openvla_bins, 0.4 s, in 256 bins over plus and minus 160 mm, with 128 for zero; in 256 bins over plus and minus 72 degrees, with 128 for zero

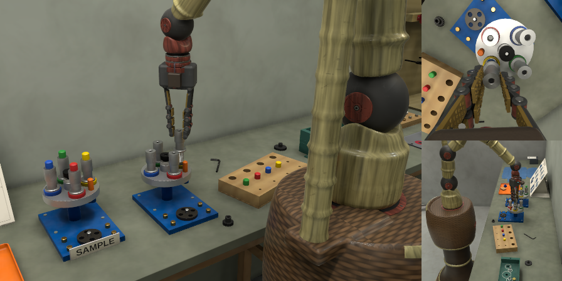R -86 -31 1160, -1 93 37, -99 -7 15, 26. Base. Camera 618, 1 -93 -37

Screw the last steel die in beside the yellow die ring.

129 134 131 128 128 128 1 128 128 128
